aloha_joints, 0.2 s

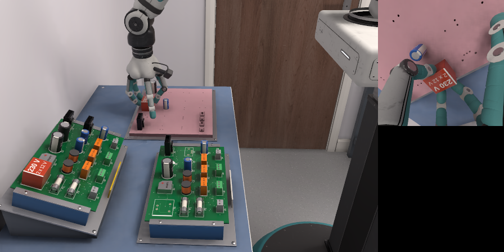R joints 11 56 86 -7 36 -5, 643 -134 33, 0 -8 -100, 100 0 0, 36, tips 0 -26 147, 104 -34 136, 15 22 146, -15 22 147, -105 -34 136. Torso joints 816. Base. Camera 455 846 516, 5 -86 -51, -100 -5 -1
[0.196, 0.980, 1.510, -0.125, 0.635, -0.094, 0.23, 0.000, -0.026, 0.147, 0.104, -0.034, 0.136, 0.015, 0.022, 0.146, -0.015, 0.022, 0.147, -0.105, -0.034, 0.136, 0.816, 0.000, 0.000, 0.000]

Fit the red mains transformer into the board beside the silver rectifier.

[0.196, 0.980, 1.510, -0.125, 0.635, -0.094, 0.13, 0.000, -0.012, 0.140, 0.098, -0.032, 0.140, 0.009, 0.011, 0.141, -0.008, 0.010, 0.141, -0.099, -0.032, 0.140, 0.816, 0.000, 0.000, 0.000]
